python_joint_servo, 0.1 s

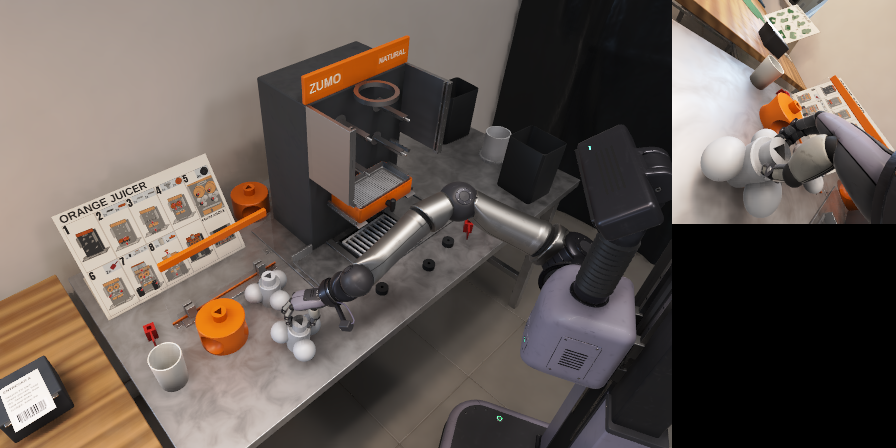R joints 111 4 61 77 68 44 -104, 615 129 826, 20 6 -98, 94 27 21, 29, tips 12 16 104, 20 57 105, 5 57 104, -8 34 51. Torso joints 603. Base. Camera 267 736 1775, 28 -68 -68, -92 -38 0
arm.servo_j([1.945, 0.069, 1.059, 1.338, 1.184, 0.776, -1.821])
arm.gripper.move(0.029)
arm.move_thumb(0.012, 0.016, 0.104)
arm.move_index(0.020, 0.057, 0.105)
arm.move_middle(0.005, 0.057, 0.104)
arm.move_ring(-0.008, 0.034, 0.051)
torso.move(0.603)
base.move(0.000, 0.000, 0.000)

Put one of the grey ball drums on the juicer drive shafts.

arm.servo_j([1.994, 0.078, 1.090, 1.331, 1.258, 0.803, -1.890])
arm.gripper.move(0.014)
arm.move_thumb(0.015, 0.045, 0.095)
arm.move_index(0.018, 0.041, 0.101)
arm.move_middle(0.005, 0.043, 0.100)
arm.move_ring(-0.008, 0.034, 0.049)
